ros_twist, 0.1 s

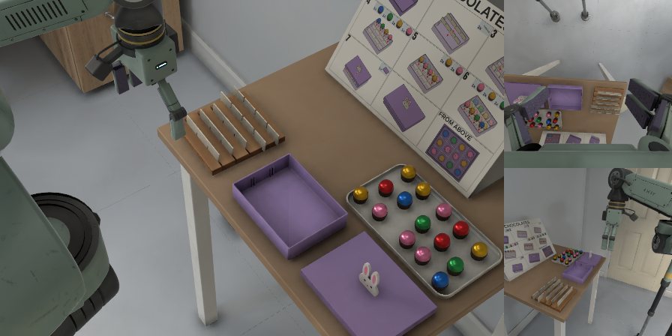R 484 183 276, 0 0 -100, 0 100 0, 120. Base. Camera 128 -512 1054, 40 51 -76, 79 -62 0

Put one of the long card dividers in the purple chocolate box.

twist: {linear: {x: 0.000, y: 0.000, z: 0.000}, angular: {x: 0.00, y: 0.00, z: 0.00}}
gripper: {position: 0.120}
cmd_vel: {linear: {x: 0.183, y: -0.108}, angular: {z: -0.19}}
